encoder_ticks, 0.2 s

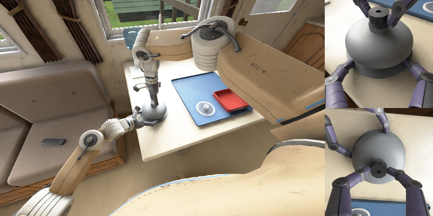R joints 102 -1 -115 52 -75 23 146, 493 -136 825, 0 0 -100, 100 -3 0, 32, tips 0 -25 146, 0 24 146. L joints 30 1 -42 83 -33 -41 120, 460 -86 755, 45 -66 -60, -82 -57 2, 102, tips 0 60 146, 0 -59 146. Torso joints 417. Base. Head -22 51. Camera 99 -28 1280, 58 -23 -78, -37 -93 0
3205,2034,736,2639,1194,2304,3707,32,0,-25,146,0,24,146,2385,2058,1571,2994,1668,1579,3411,102,0,60,146,0,-59,146,417,0,0,2048,1799,2629

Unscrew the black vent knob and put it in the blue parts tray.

3225,2030,687,2664,1236,2342,3528,23,0,-16,143,0,13,143,2383,2058,1556,2989,1688,1571,3396,99,0,58,147,0,-57,147,416,0,0,2048,1799,2629
